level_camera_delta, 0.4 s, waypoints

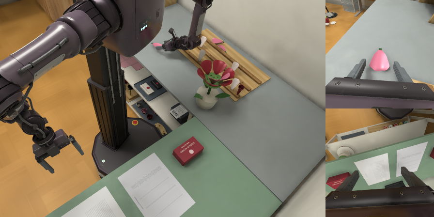R -293 862 366, 36 91 -22, 82 -19 54, 110. L 74 1034 1271, -61 57 54, 66 0 75, 72. Base. Camera 1822, 6 81 59, 100 -8 0

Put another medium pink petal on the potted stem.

R500500500 L492520508499501500500 B500500500
